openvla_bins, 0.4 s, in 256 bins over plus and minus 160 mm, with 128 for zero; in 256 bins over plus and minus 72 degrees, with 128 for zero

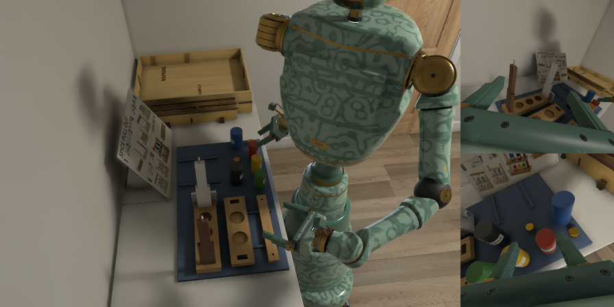R 123 -63 1650, -70 44 55, 15 -67 73, 65. L 132 185 1121, -83 -28 48, 55 -59 59, 110. Base. Camera 1250, -3 -71 -70

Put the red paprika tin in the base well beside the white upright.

139 135 147 132 120 132 152 128 128 128 128 128 128 255 128 128 128
